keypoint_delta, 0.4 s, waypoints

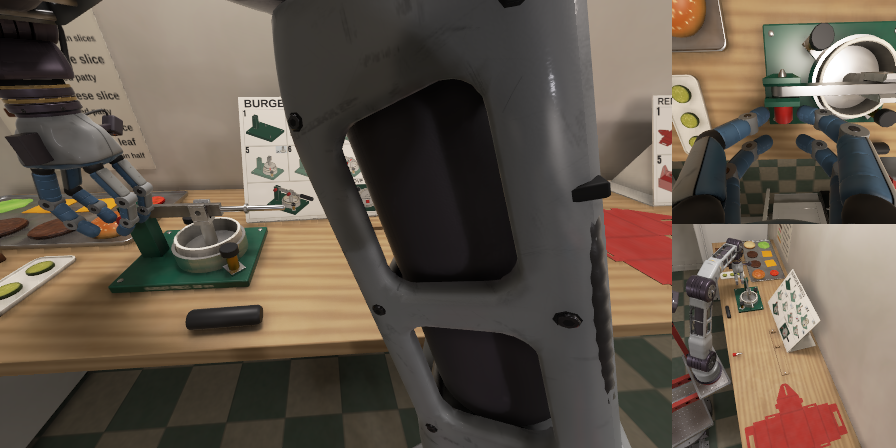R -337 178 307, 0 100 3, 100 0 7, 29, tips 18 -23 146, 18 22 147, -18 21 146, -18 -22 147. Base. Head -21 31. Camera 291, 0 51 86, 100 0 0

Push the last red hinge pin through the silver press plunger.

R540467484494501498506500498t500497500i500504500m500505500r500496500 B500500500
